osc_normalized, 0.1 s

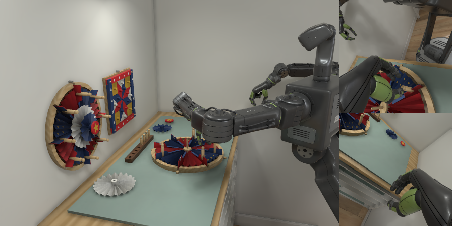R 420 -222 1007, 1 0 -100, 87 50 1, 22, tips 15 28 124, 24 66 126, 6 65 125, -10 40 66, -21 39 60. L 347 318 976, 3 0 -100, 26 97 1, 24, tips 15 -28 125, 24 -66 126, 6 -67 126, -10 -41 64, -22 -40 57. Base. Camera -429 1214 1511, 71 -63 -32, -68 -74 -3

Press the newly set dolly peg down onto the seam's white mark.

[0.000, 0.000, 0.000, 0.000, 0.000, 0.000, 0.53, 0.000, 0.000, 0.000, 0.000, 0.000, 0.000, 0.000, 0.000, 0.000, 0.000, 0.000, 0.000, 0.000, 0.000, 0.000, -0.001, -0.014, -0.010, 0.000, 0.000, 0.000, 0.51, 0.000, 0.000, 0.000, 0.000, 0.000, 0.000, 0.000, 0.000, 0.000, 0.000, 0.000, 0.000, 0.000, 0.000, 0.000, 0.000, 0.000, 0.000]
